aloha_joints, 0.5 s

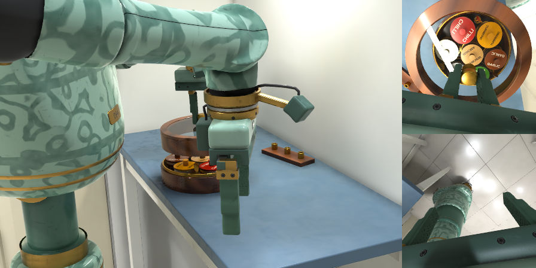R joints 80 59 -97 114 -130 92 -151, 385 -277 224, 0 0 -100, 0 -100 0, 110. L joints -24 35 16 130 89 -133 -33, 231 389 151, 1 0 -100, -100 7 -1, 25. Torso joints 519. Base. Camera 478 -1023 550, -17 94 -29, 99 16 -5
[-0.413, 0.620, 0.276, 2.269, 1.552, -2.323, -0.576, 0.23, 1.399, 1.036, -1.692, 1.995, -2.264, 1.613, -2.634, 1.00, 0.519, 0.000, 0.000, 0.000]

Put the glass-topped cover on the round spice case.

[-0.434, 0.608, 0.286, 2.272, 1.531, -2.312, -0.614, 0.01, 1.399, 1.037, -1.692, 1.996, -2.265, 1.613, -2.634, 1.00, 0.519, 0.000, 0.000, 0.000]
